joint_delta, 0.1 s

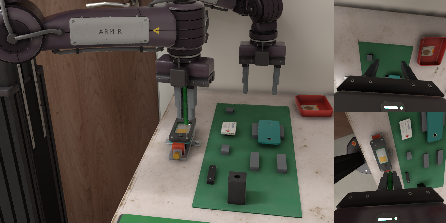R joints -3 1 -25 94 -76 -90 -158, 317 -26 101, 0 0 -100, 99 -17 0, 13. L joints 10 8 -1 74 -53 -79 -37, 470 216 66, 0 0 -100, 100 1 0, 62. Torso joints 890. Base. Camera 465 -847 496, -20 88 -42, 98 21 -4

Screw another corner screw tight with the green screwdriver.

R501501499499501500500487 B500500500
